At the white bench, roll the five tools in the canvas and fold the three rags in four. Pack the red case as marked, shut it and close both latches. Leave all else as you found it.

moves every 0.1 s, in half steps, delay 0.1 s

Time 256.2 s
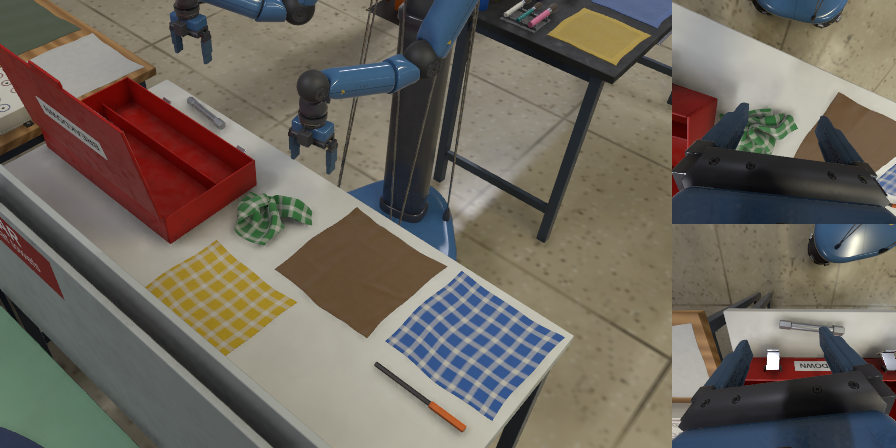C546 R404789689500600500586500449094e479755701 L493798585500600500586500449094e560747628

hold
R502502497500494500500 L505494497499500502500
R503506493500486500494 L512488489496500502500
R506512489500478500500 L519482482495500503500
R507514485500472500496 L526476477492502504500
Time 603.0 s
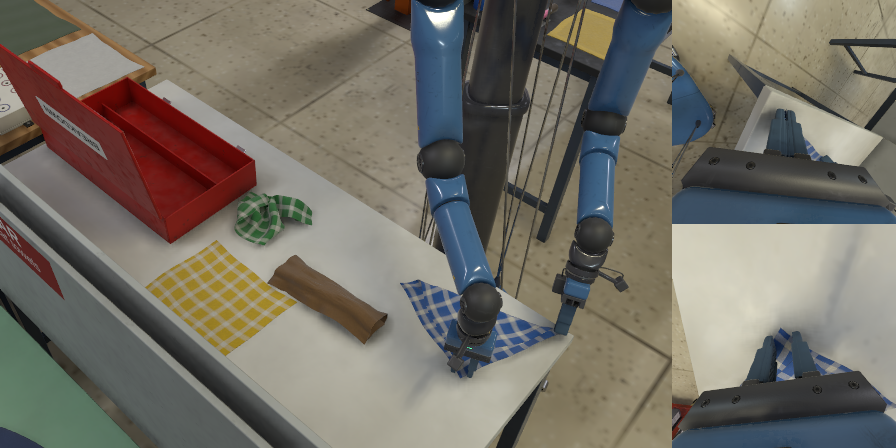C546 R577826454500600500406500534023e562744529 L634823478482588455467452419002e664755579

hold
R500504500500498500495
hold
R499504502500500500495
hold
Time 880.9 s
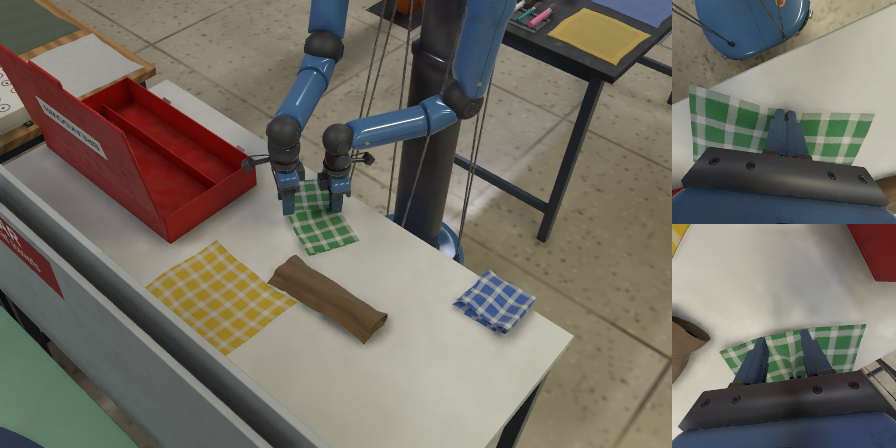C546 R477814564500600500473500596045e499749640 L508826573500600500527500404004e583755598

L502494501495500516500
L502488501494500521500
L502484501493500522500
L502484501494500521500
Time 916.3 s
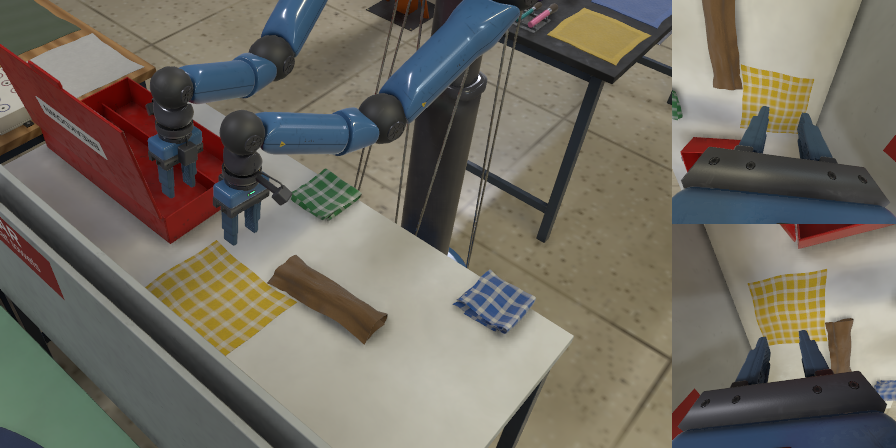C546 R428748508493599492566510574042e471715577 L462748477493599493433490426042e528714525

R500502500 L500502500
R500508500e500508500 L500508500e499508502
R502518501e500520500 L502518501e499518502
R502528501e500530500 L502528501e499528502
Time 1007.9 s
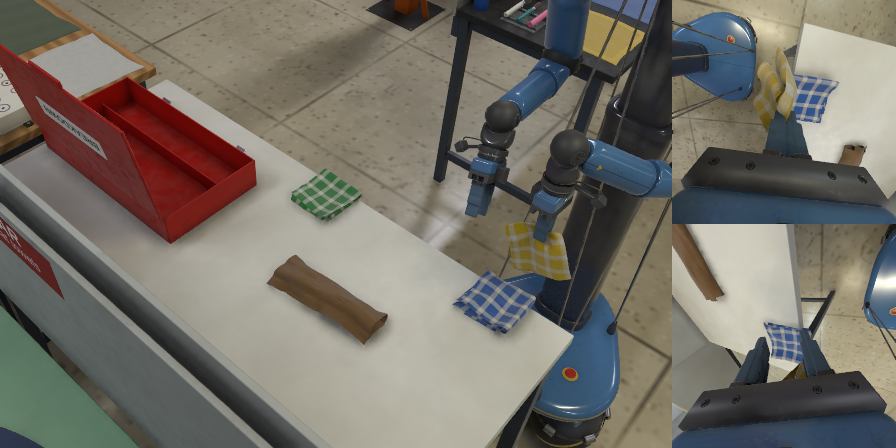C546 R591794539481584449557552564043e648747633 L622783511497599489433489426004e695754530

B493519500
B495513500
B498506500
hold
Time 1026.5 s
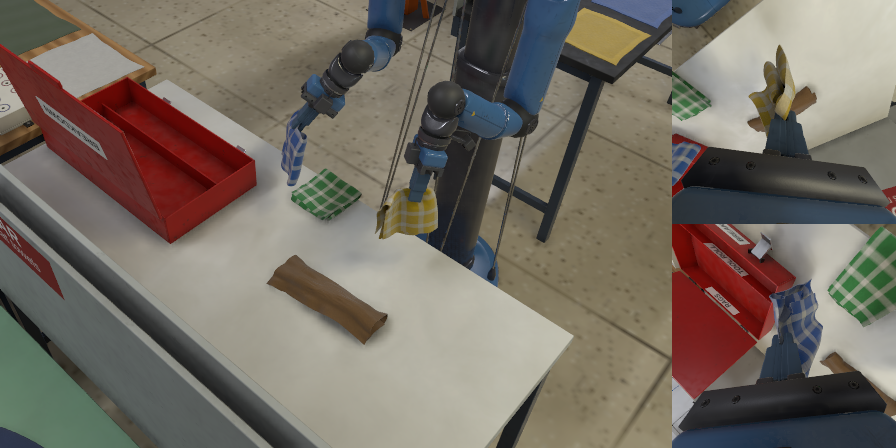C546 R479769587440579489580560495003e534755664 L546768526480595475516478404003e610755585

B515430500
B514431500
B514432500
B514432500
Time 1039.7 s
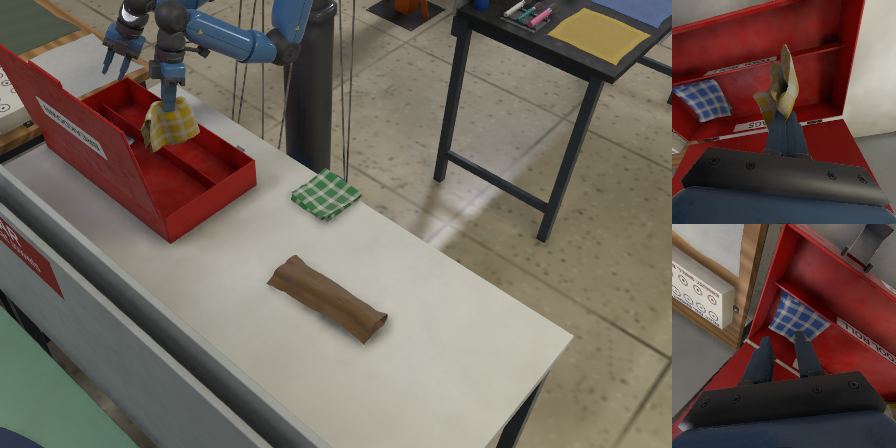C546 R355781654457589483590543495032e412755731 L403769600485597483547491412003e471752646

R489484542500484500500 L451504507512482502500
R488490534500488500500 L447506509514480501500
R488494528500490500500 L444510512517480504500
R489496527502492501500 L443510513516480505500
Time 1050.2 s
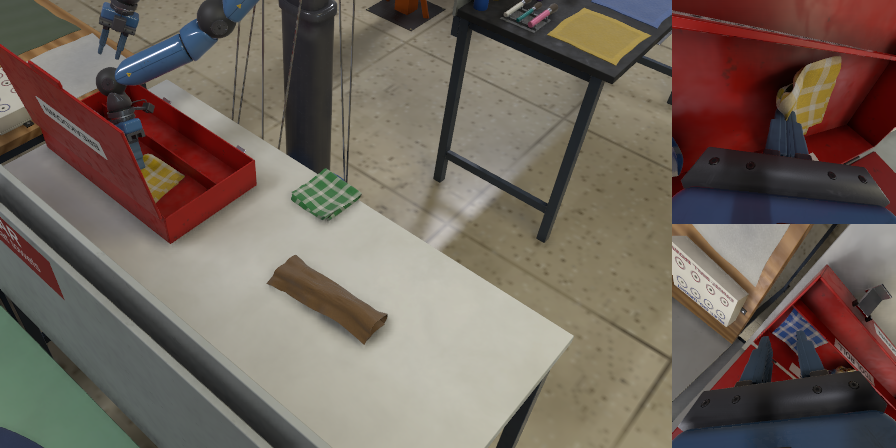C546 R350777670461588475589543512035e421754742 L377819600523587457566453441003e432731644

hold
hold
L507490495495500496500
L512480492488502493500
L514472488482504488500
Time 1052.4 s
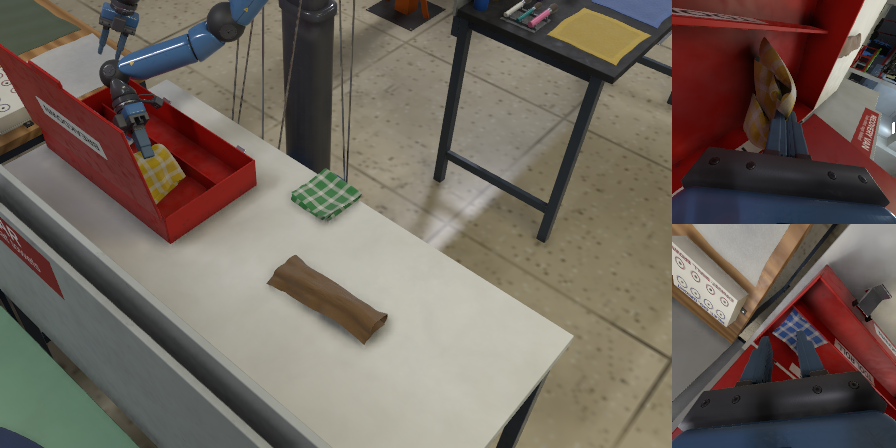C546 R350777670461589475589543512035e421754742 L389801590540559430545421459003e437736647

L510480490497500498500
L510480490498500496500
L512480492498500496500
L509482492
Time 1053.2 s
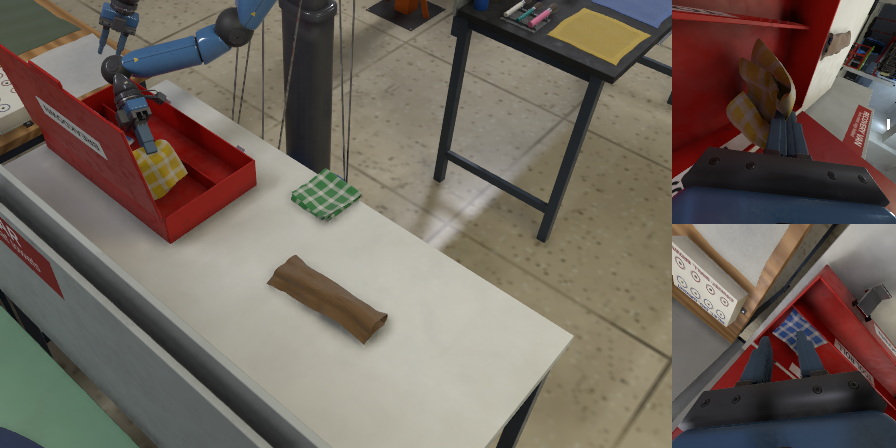C546 R350777670461588475589543512035e421754742 L392794587542556429543419461003e442739647

hold
hold
hold
hold
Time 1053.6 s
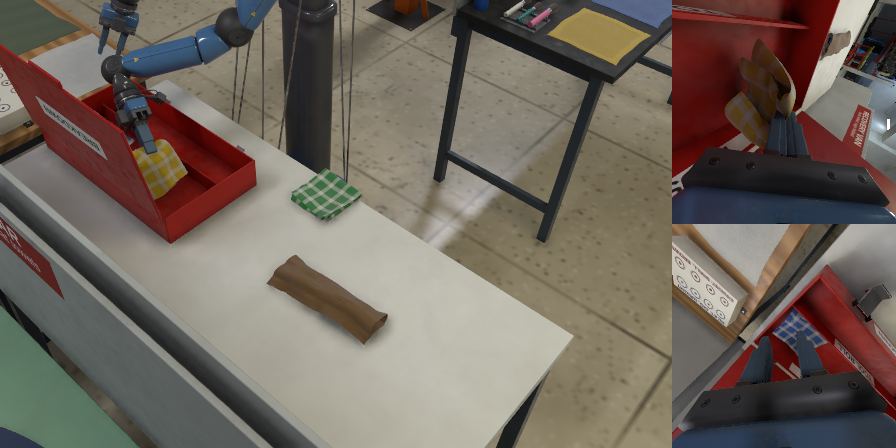C546 R350777670461588475589543512035e421754742 L392794587542556429543419461003e442739647

hold
hold
hold
hold
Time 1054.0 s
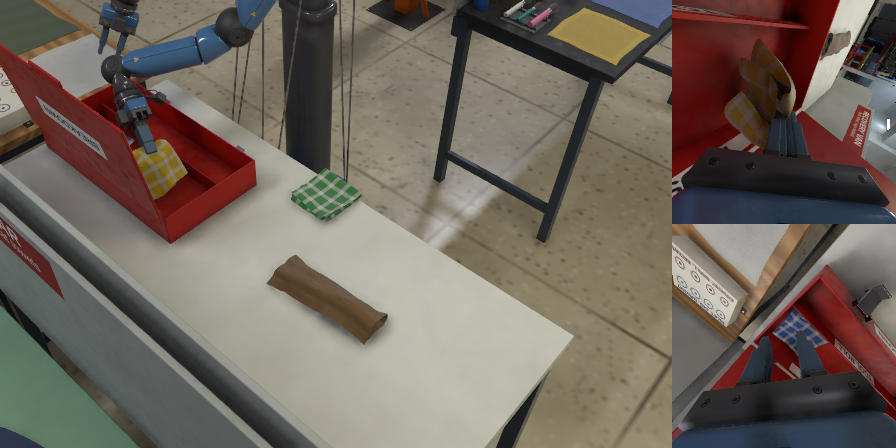C546 R350777670461588475589543512035e421754742 L392794587542556429543419461003e442739647

hold
hold
hold
L491498508505500507500
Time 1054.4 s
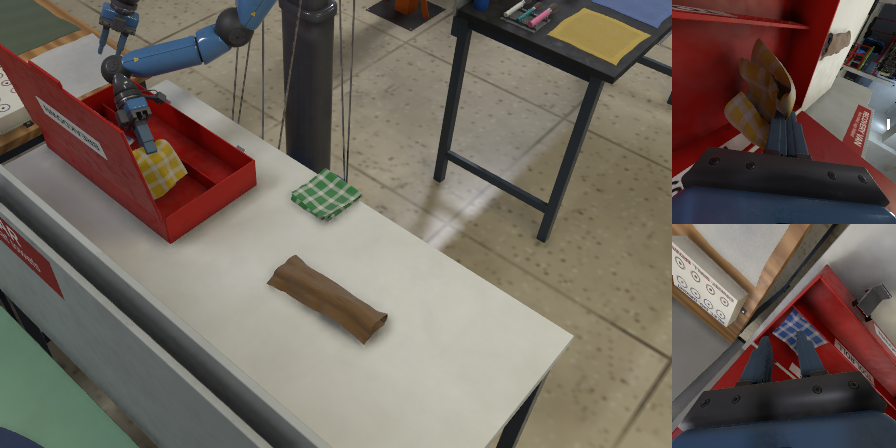C546 R350777670461588475589543512035e421754742 L392794587542556429543419461003e442739647

L482496516513500513500
L477494523518500519500
L473492527521500522500
L469490529523500523500
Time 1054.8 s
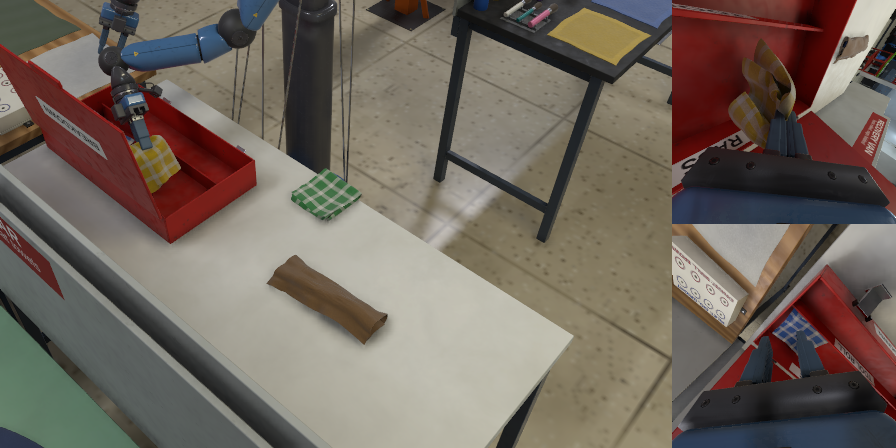C546 R350777670461589475589543512035e421754742 L388793591535568435552429453003e444740648

L466490529523498526500
L466492529523498526500
L468494531523500523500
L467498532523500523500
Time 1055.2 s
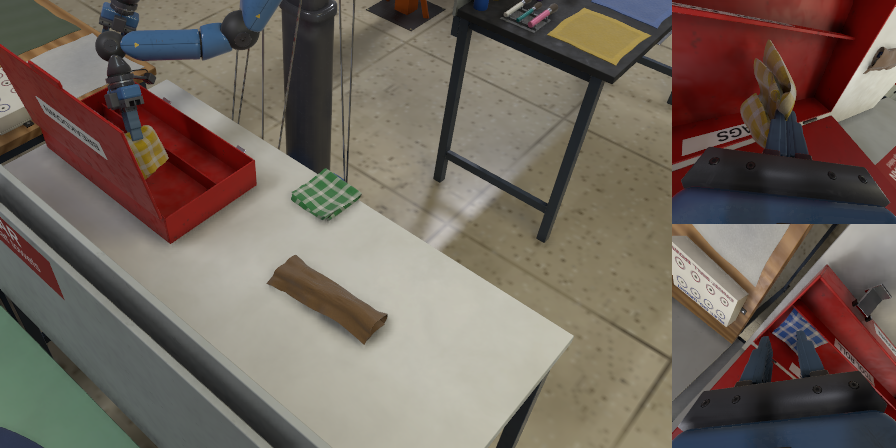C546 R350777670461588475589543512035e421754742 L380791598521583449564449443003e446741647

L467502532524500524500
L465502531524500524500
L465502531524500524500
L465502531524500524500
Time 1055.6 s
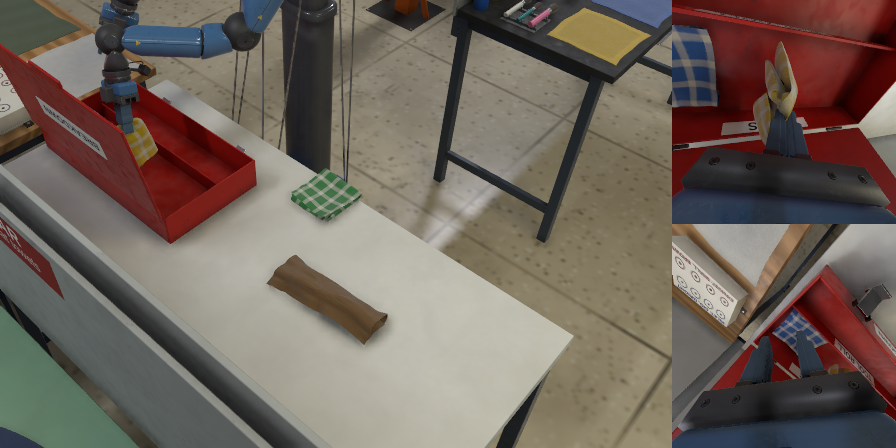C546 R350777670461588475589543512035e421754742 L373792605505594465571472435003e447742647

L467502532524500524500
L468502531523500523500
L472500526519500521500
L475500521515500517500
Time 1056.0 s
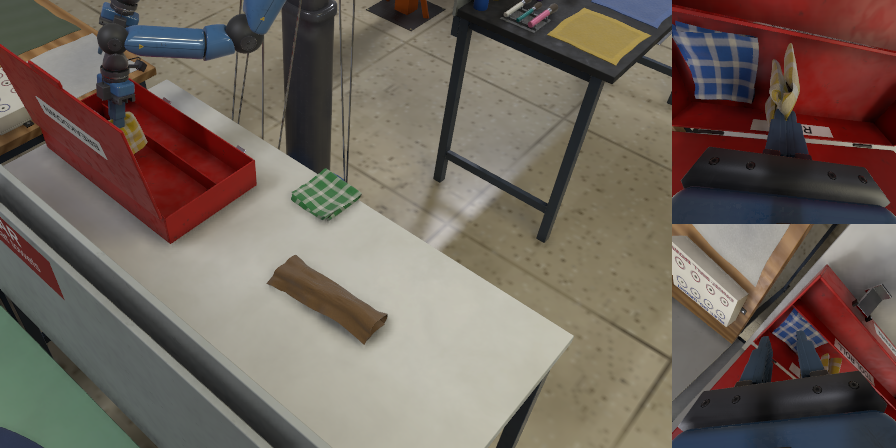C546 R350777670461588475589543512035e421754742 L365792612488598482574497433003e448743646

L482500516513500513500
L490500510
L498500503503500502500
hold
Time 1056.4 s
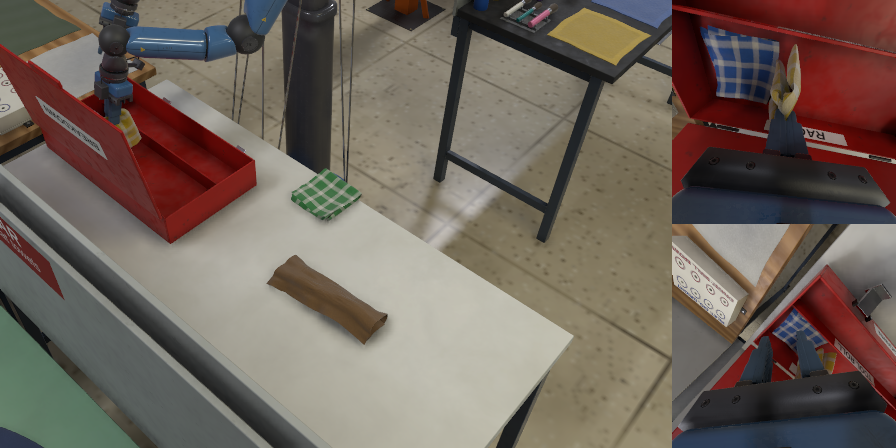C546 R350777670461588475589543512035e421754742 L362792615480597489574507433003e449743645

hold
hold
hold
hold
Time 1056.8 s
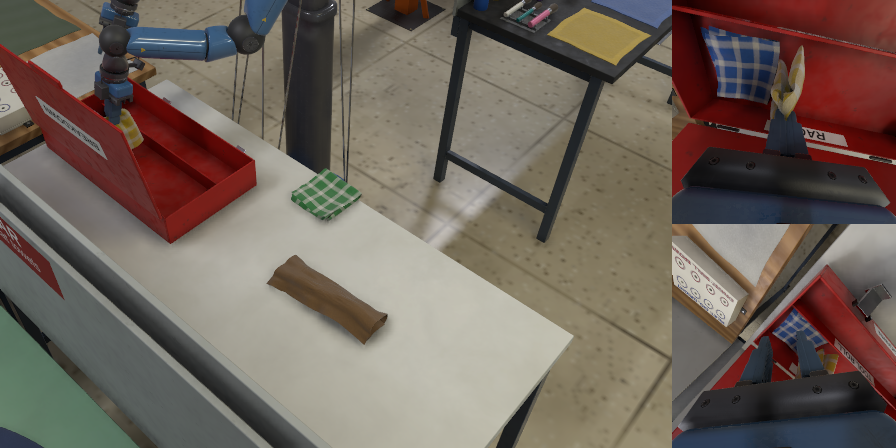C546 R350777670461588475589543512035e421754742 L362792615480597489574508433003e449743645

hold
hold
L500498500
hold
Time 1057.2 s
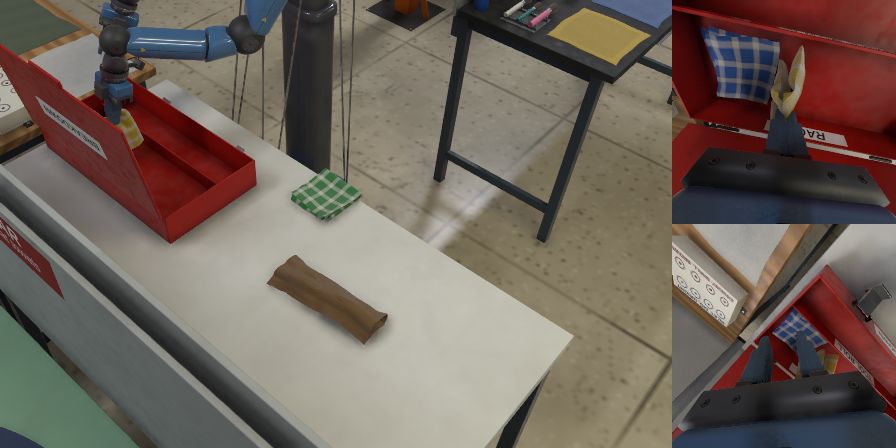C546 R350777670461588475589543512035e421754742 L362792615480597489574508433003e449743645

hold
hold
hold
hold
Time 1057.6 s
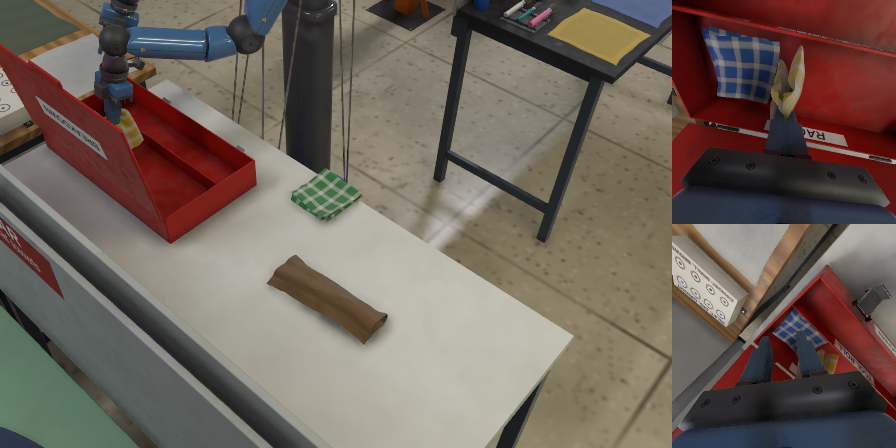C546 R350777670461588475589543512035e421754742 L362792615480597489574508433003e449743645

hold
L509496492494500495500
L519490482488500490500
L527484476482500483500
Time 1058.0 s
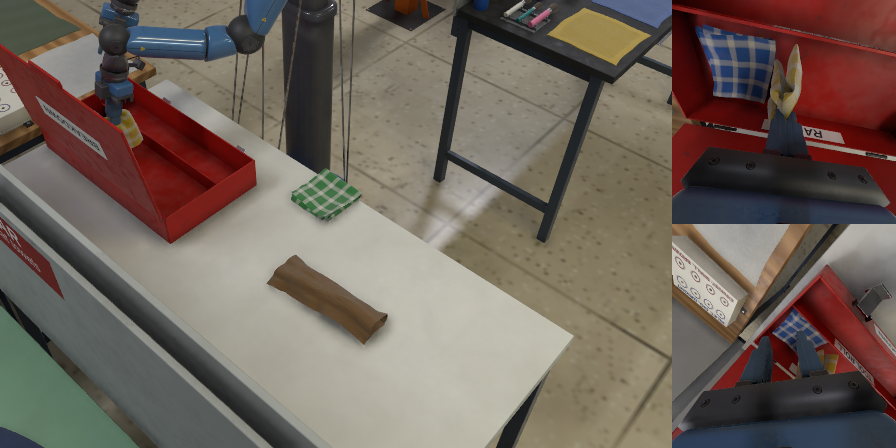C546 R350777670461589475589543512035e421754742 L363792613483597486574504433003e449743645

L534480471481500479500
L536478467479500478500
L536478467477500477500
L536478467477500477500
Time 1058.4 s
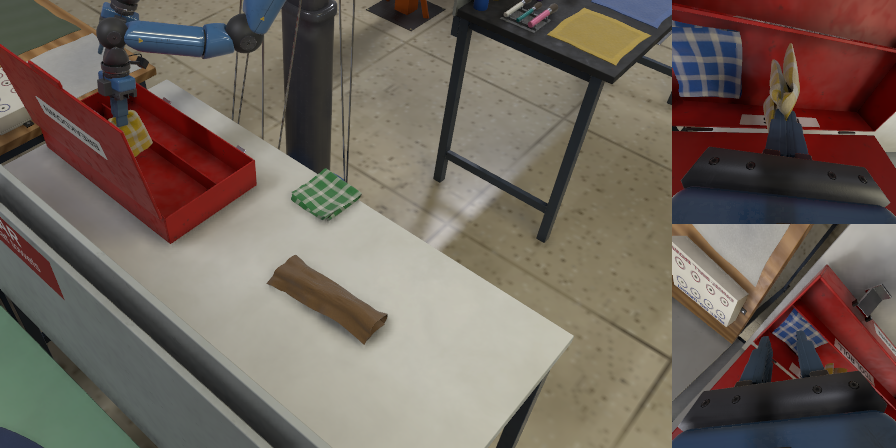C546 R350777670461588475589543512035e421754742 L371787607497596471573482434003e448743646

L536478467476500478500
L543476462478500480500
L552474454481500479500
L558472447482498481500
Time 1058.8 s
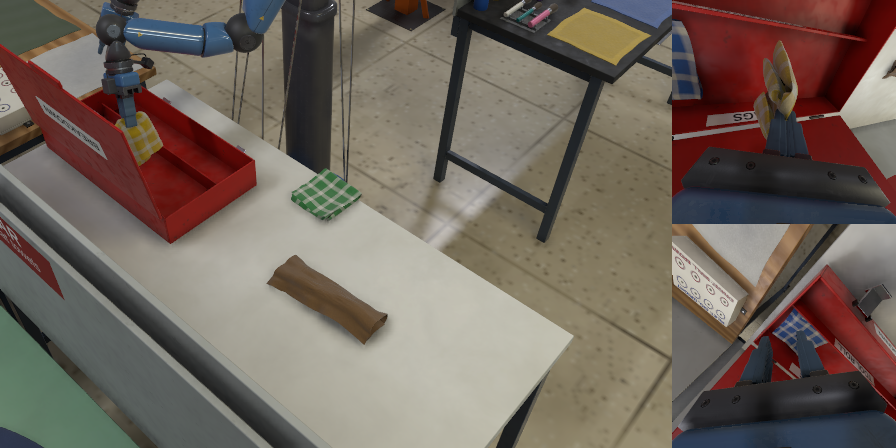C546 R350777670461589475589543512035e421754742 L380782599512589456568460438003e448743647

L562474445482498481500
L563472443482500481500
L563472443484500482500
L563472443484500482500
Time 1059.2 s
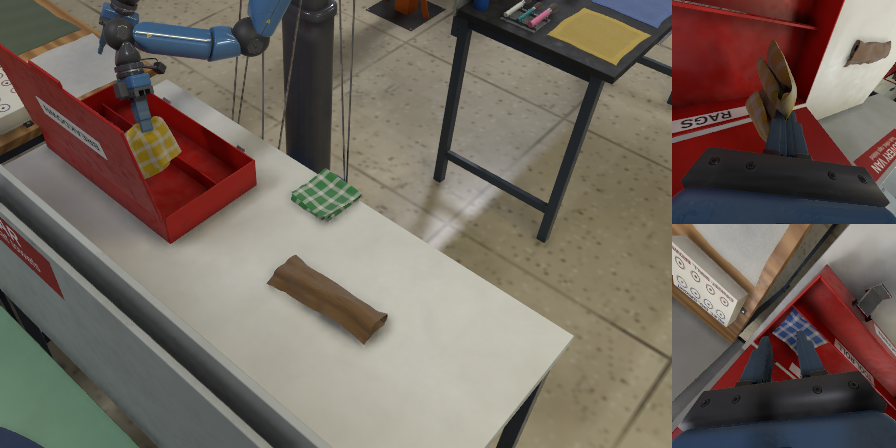C546 R350777670461588475589543512035e421754742 L393776586525580445561443445003e452745645

L562472445482500481500
L562476445484500482500
L562482445487500484500
L562488445489500488500
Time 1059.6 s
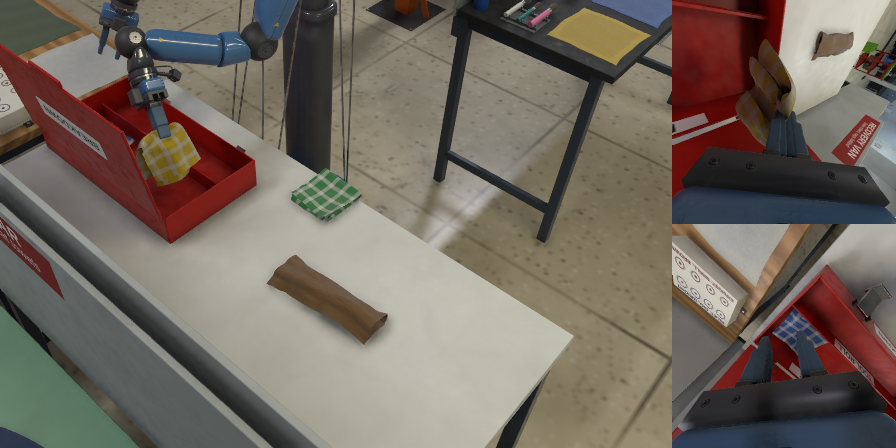C546 R350777670461588475589543512035e421754742 L408771573535569436552429452003e458747644

L563496443491500493500
L563500443492500494500
L563500443492500491500
L562498445492500491500
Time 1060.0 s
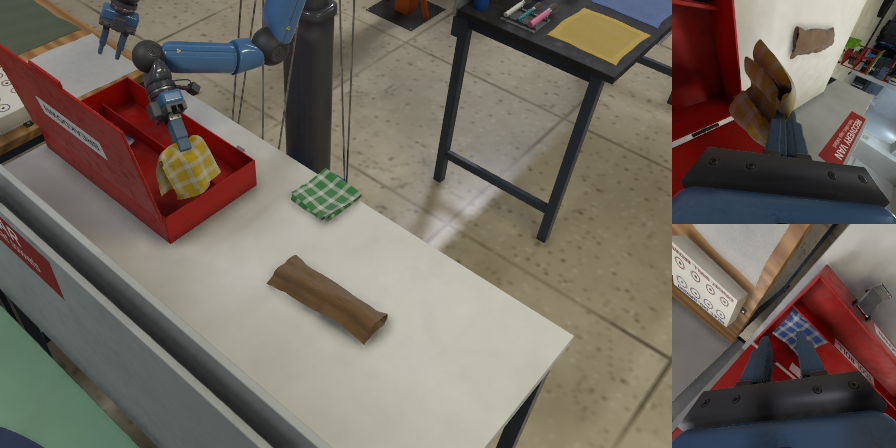C546 R350777670461588475589543512035e421754742 L422770561539562432548423457003e464749642

L560502448493500492500
L547518458494500495500
L532536469
L519542482498500499500
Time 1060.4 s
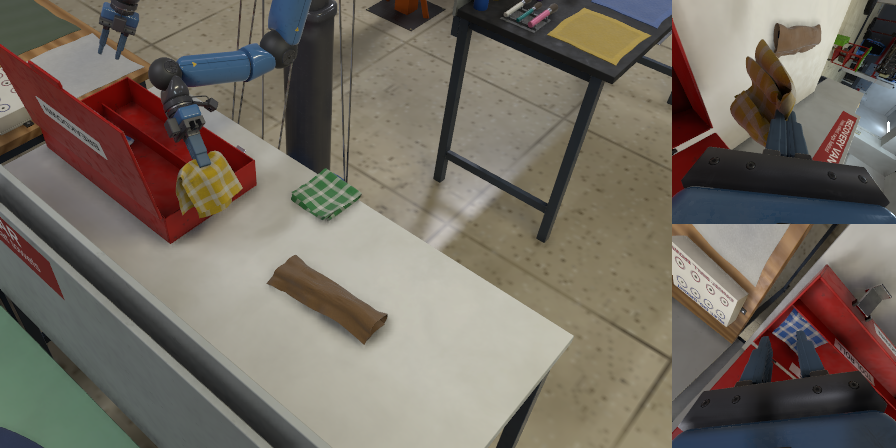C546 R350777670461588475589543512035e421754742 L433773550542557429544419461003e470750641

L510536490
L505522497
hold
hold
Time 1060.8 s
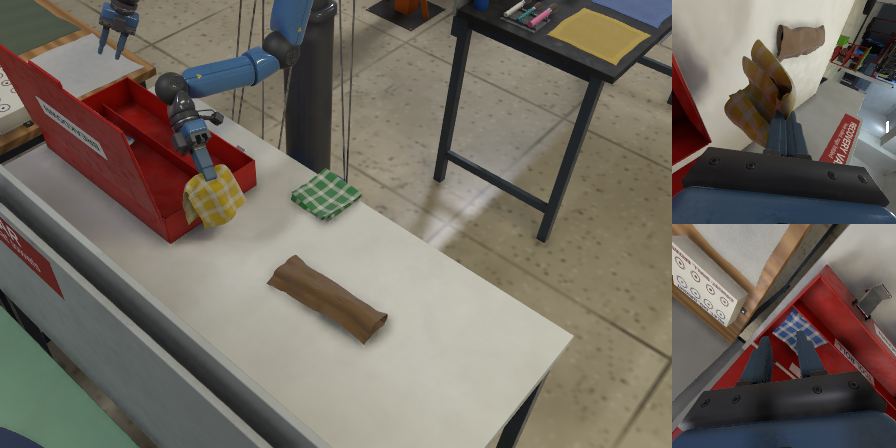C546 R350777670461589475589543512035e421754742 L436779548542557429543419461003e471751641

hold
hold
hold
hold
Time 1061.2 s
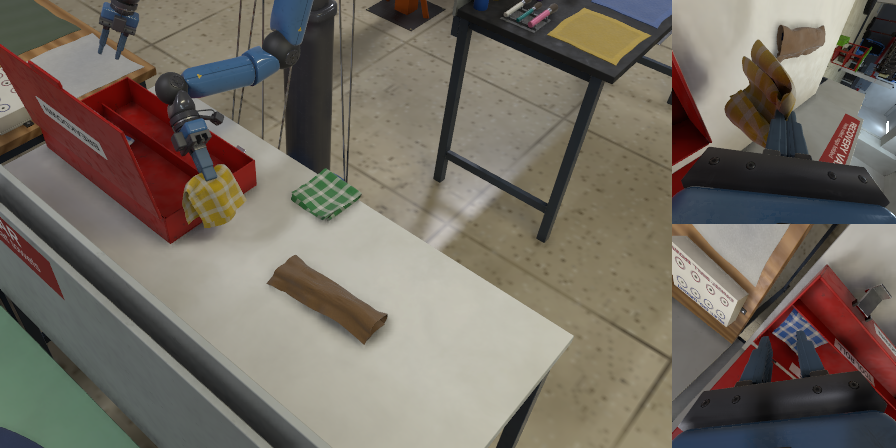C546 R350777670461588475589543512035e421754742 L436779548542557429544419461003e472751642

hold
hold
hold
hold
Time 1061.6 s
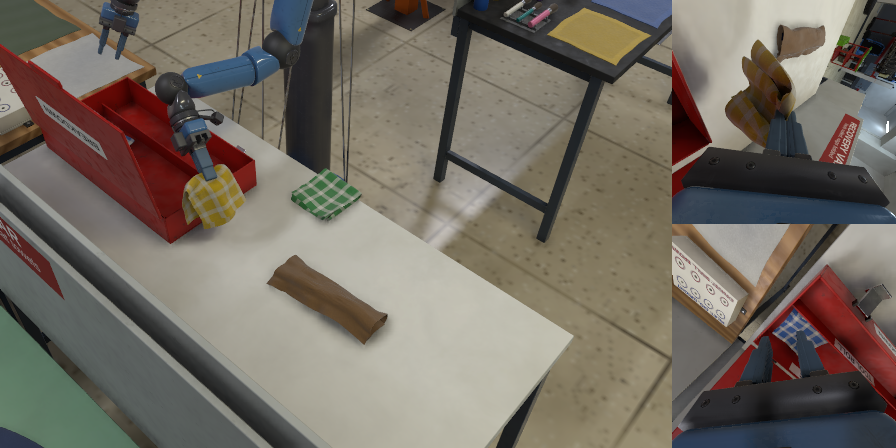C546 R350777670461588475589543512035e421754742 L436779548542557429544419461003e472751641

hold
hold
hold
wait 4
L498512503498500499500
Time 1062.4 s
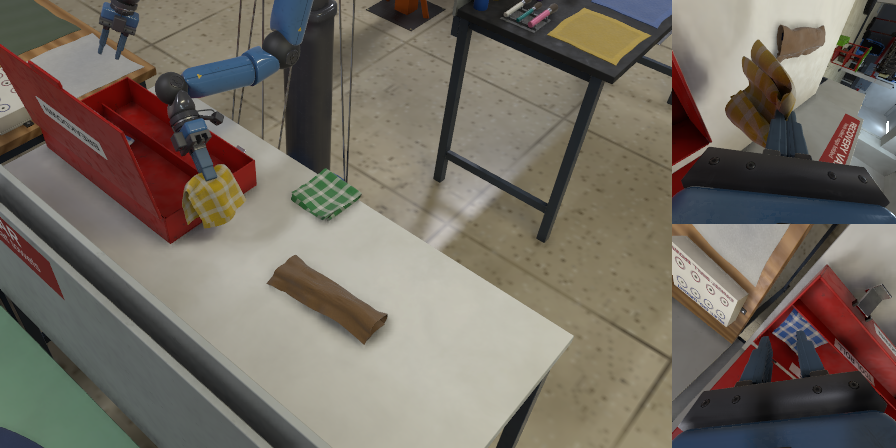C546 R350777670461588475589543512035e421754742 L436779548542557429544419461003e472751641

L496526505500498497500
L493538505
L491544505501498498500
L483538515501498498500
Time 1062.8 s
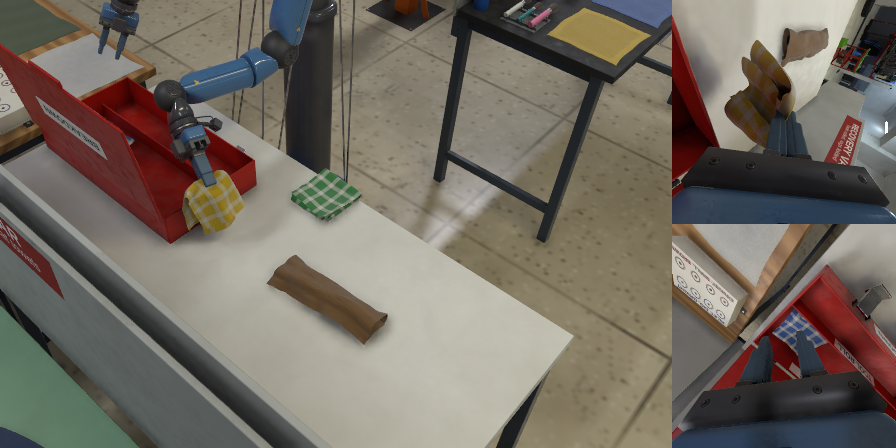C546 R350777670461588475589543512035e421754742 L435786549544556430543418461003e471751641

L473528524
L469524529500498500500
L467522532
L467520532503498500500
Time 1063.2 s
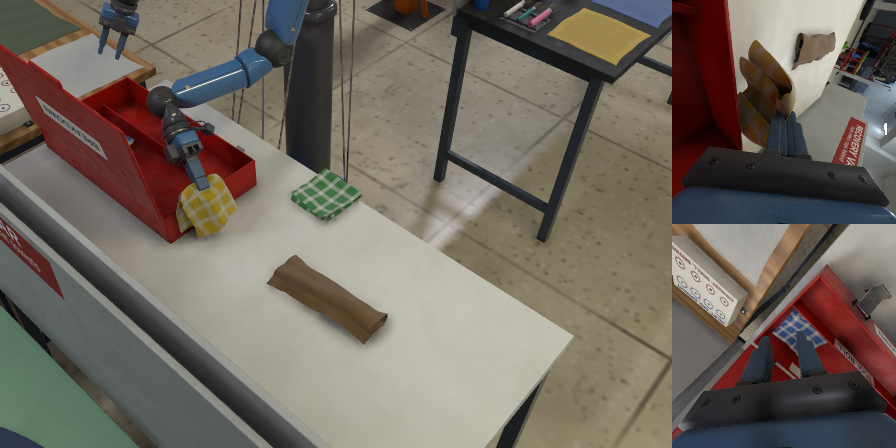C546 R350777670461588475589543512035e421754742 L429793554545556431543418462003e467750641

L468520531
L466522529
L465524531503500502500
L467526532505500504500
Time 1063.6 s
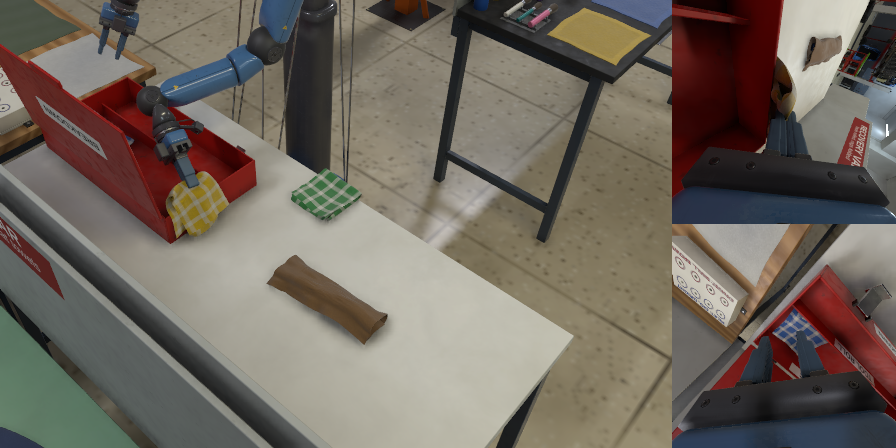C546 R350777670461588475589543512035e421754742 L421798561546557432543419461003e462748641

L468524531502500504500
L466524529502500504500
L465526531505500504500
L466526529506500505500
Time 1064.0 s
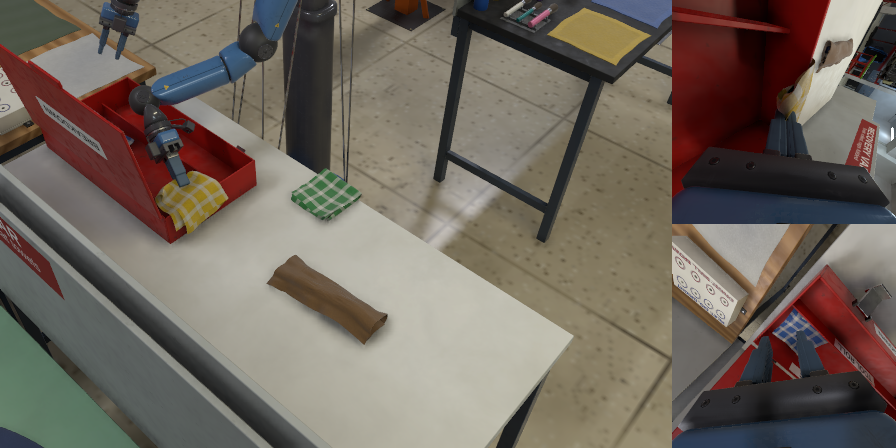C546 R350777670461588475589543512035e421754742 L413803568544560433546421459003e457746641

L469528529505500507500
L469530529505500507500
L469530529506500505500
L466526529507500508500
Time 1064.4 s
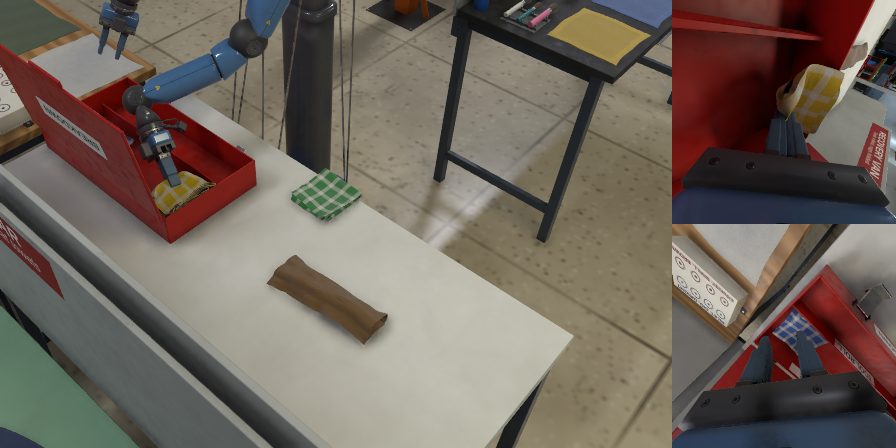C546 R350777670461588475589543512035e421754742 L406810575542564436549425456003e451744642

L465524531507500508500
L464522533509500507500
L463520534509500507500
L465518534508498509500
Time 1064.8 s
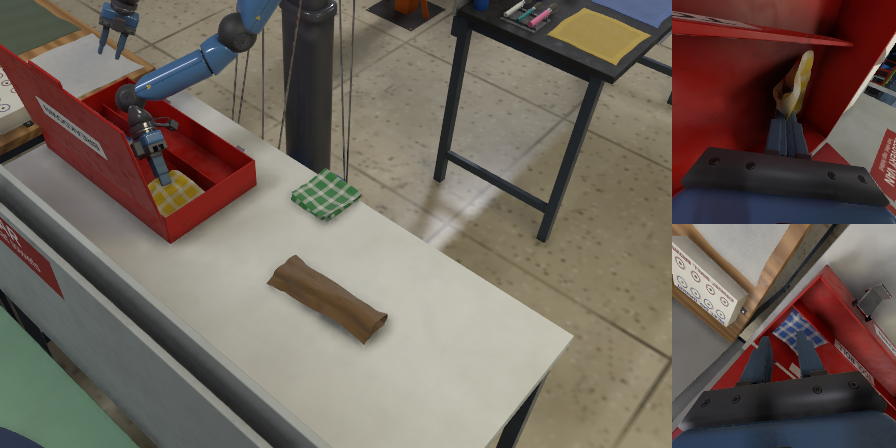C546 R350777670461588475589543512035e421754742 L398815582538570440553430452003e445740642

L463514534508498509500
L461510536509500507500
L461508536509500507500
L464506533508500509500
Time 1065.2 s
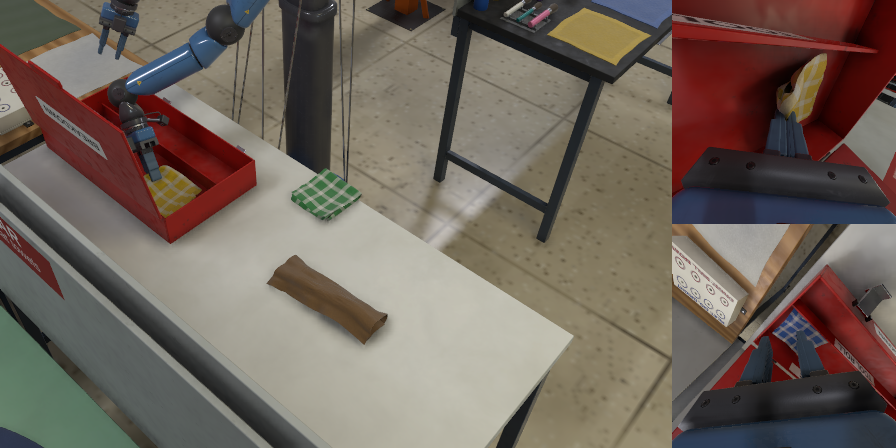C546 R350777670461588475589543512035e421754742 L390818590534576444557436448003e437735642

L466504529508500509500
L473504524508500506500
L478504518505500504500
L487502510
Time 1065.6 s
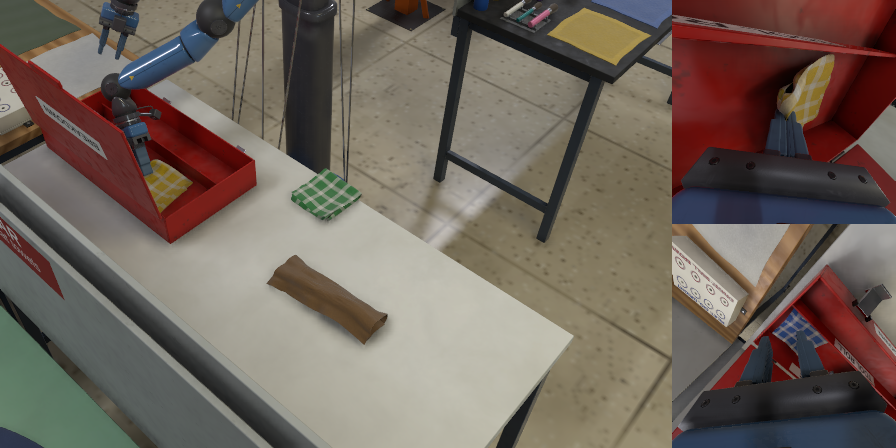C546 R350777670461588475589543512035e421754742 L383820595530580449560442445003e432730643

hold
hold
hold
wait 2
L492502507505500504500
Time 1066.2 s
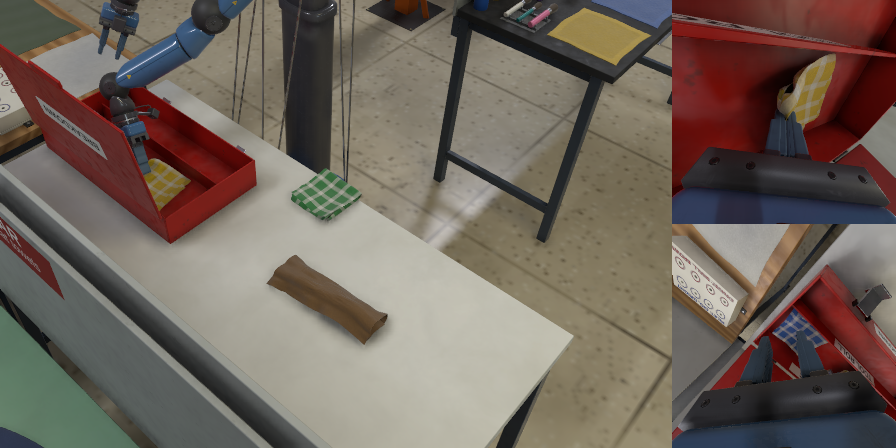C546 R350777670461588475589543512035e421754742 L382820596530581449561443445003e429728643

L483504515508498506500
L478504521510498510500
L473504524511498512500
L472506526511500509500
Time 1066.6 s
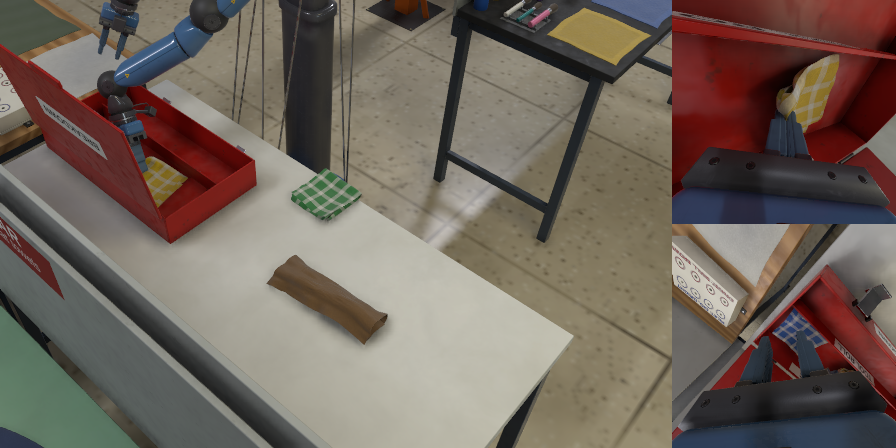C546 R350777670461589475589543512035e421754742 L379820599526584453564448443003e429728643

L472504526509500507500
L478502521506500505500e466460498
L486500514505500504500e473468499
L493500509e490486500
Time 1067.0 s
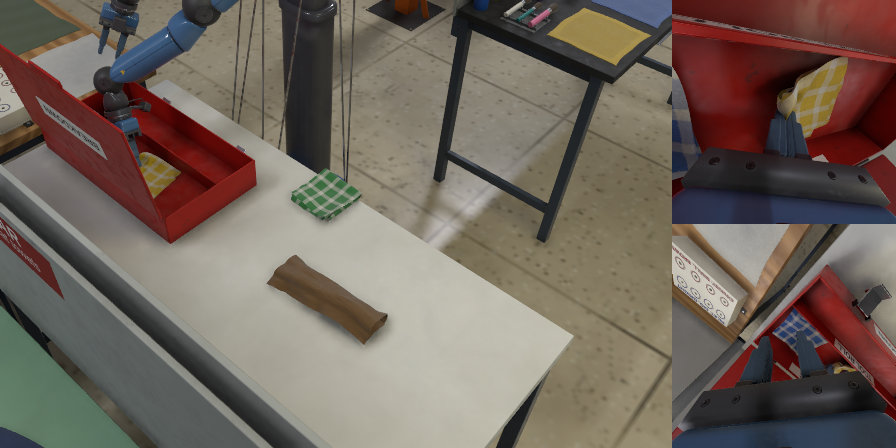C546 R350777670461588475589543512035e421754742 L374821604522588459566456440003e423721643

hold
hold
hold
hold
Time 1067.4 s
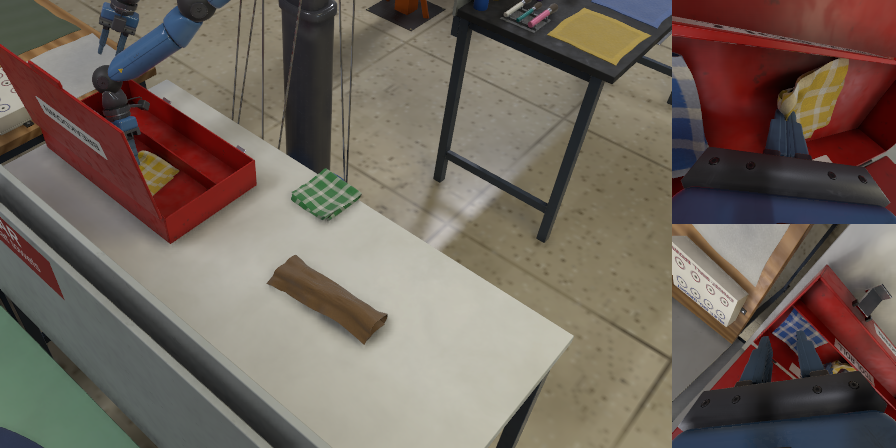C546 R350777670461589475589543512035e421754742 L373821606521589460567457439003e422719643

hold
hold
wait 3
L497500500502500504510e527534504
L499496502503500505514e557566509
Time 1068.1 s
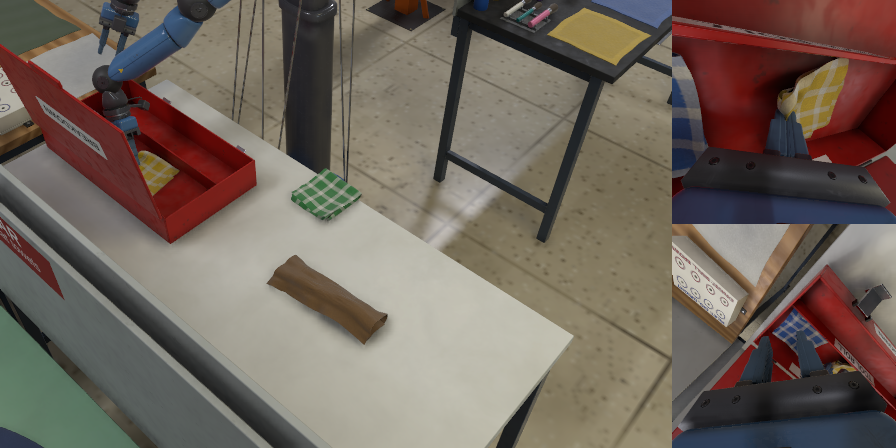C546 R350777670461588475589543512035e421754742 L372821606521589460567457439003e422719643

L503494502503500505500
L502494501505500507523
L500496500505500507500
L502498501503500505500
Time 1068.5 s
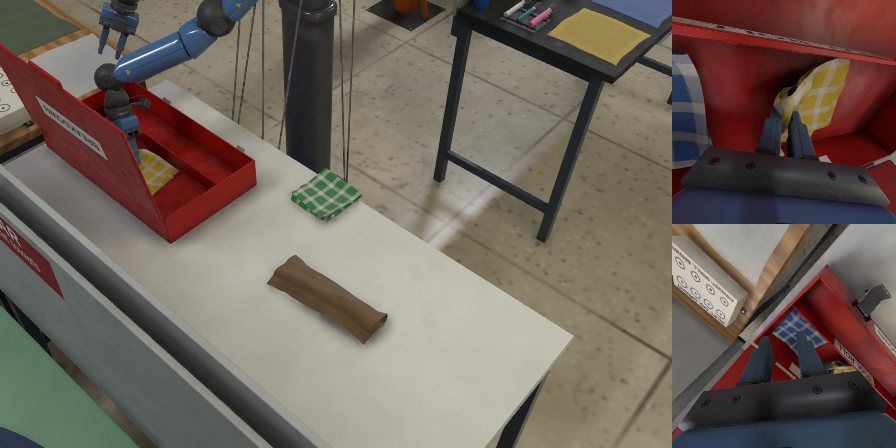C546 R350777670461588475589543512035e421754742 L372820606516592463569463438022e432731645

L500498503502500504500
L499498502
hold
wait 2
L498492503
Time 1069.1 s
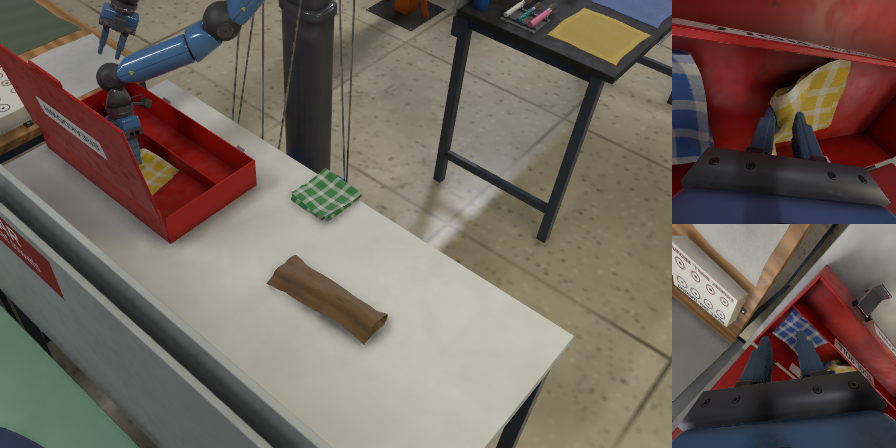C546 R350777670461588475589543512035e421754742 L373820606514592464570465437026e435734645

L492484507500500503500
L490476510502502504500
L490470512502502504500
L493468509503500505500
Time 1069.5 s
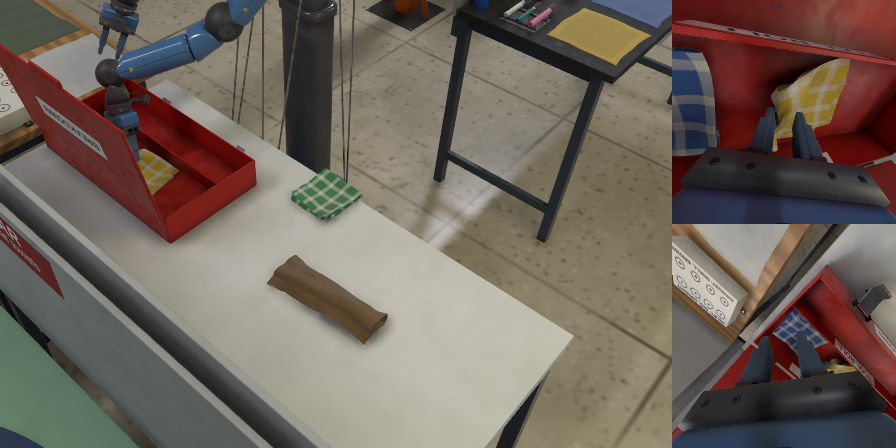C546 R350777670461589475589543512035e421754742 L371817607512593465570467437026e437735646

L497468507505500507500
L498466506505500509500
L499466504505500509500
L503468500505500509500
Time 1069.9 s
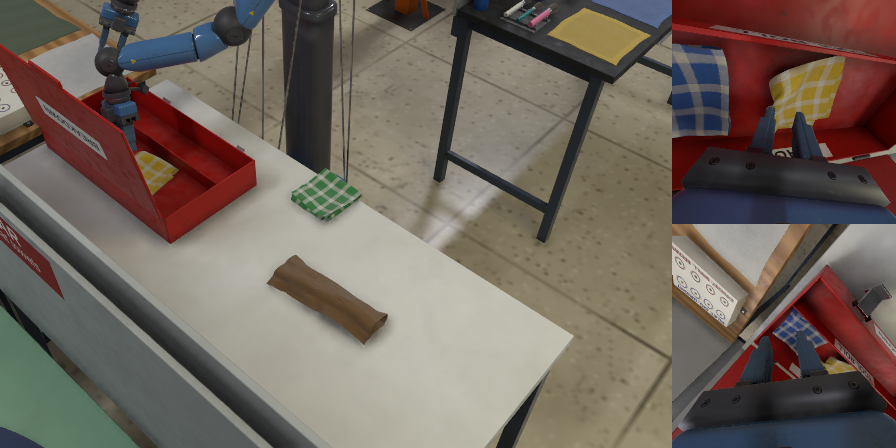C546 R350777670461589475589543512035e421754742 L370809610507594468571473435026e442739647

L508470493507500511500
L512474492510500510500
L510476490508500509497
L508480493507500508500
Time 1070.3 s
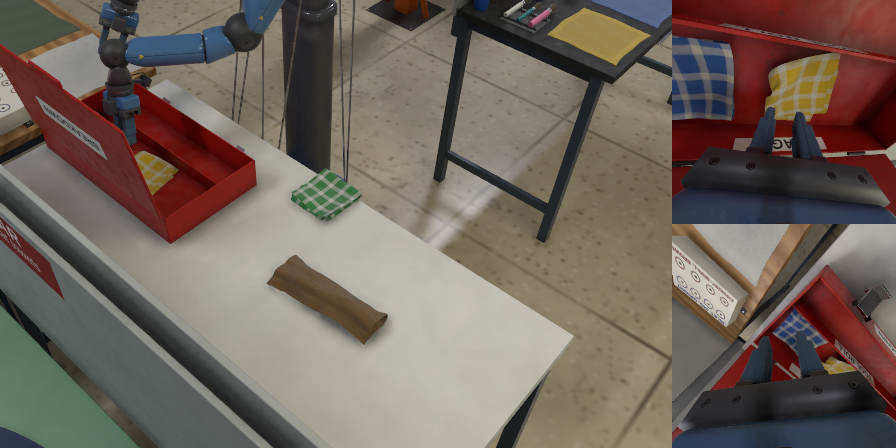C546 R350777670461588475589543512035e421754742 L371803609499596473573482434026e448743646

L505484497506500505500
hold
L501498498
hold
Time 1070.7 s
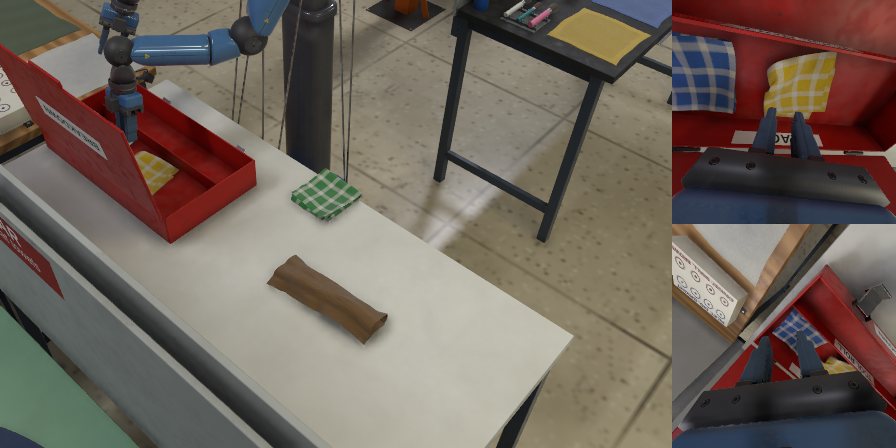C546 R350777670461588475589543512035e421754742 L372799608495597478574488433023e451744646

hold
hold
hold
L504502495500508500500
L507504491503518500503
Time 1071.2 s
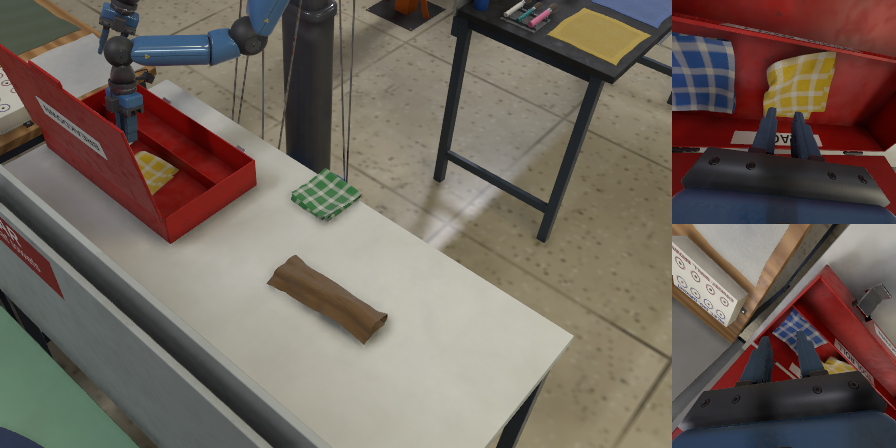C546 R350777670461588475589543512035e421754742 L373799607495597477573488433023e451744646

L512508484504526498500
L515510481505530497505
L516510480505532497500
L516510480507532498500
